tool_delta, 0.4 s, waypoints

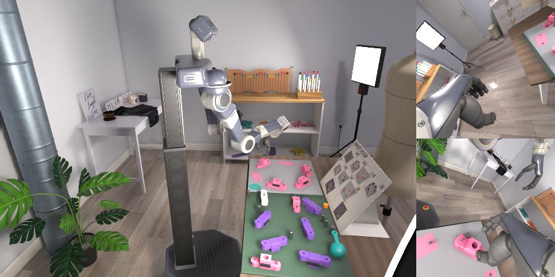R 305 732 1547, 0 100 3, -57 -2 82, 44, tips 15 17 125, 24 76 125, 6 77 125, -10 40 66, -21 39 60. L 157 637 1870, 0 100 0, -98 0 -20, 49, tips 15 -15 124, 21 -79 125, 4 -79 125, -12 -79 122, -28 -81 109. Base. Camera 849, -2 38 93, 100 4 0

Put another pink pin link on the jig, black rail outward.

R500500500500500500501t500500500i500501500m500500500r500500500l500500500 L500500500500500500501t500500500i500500500m500500500r500500500l500500500 B502493532
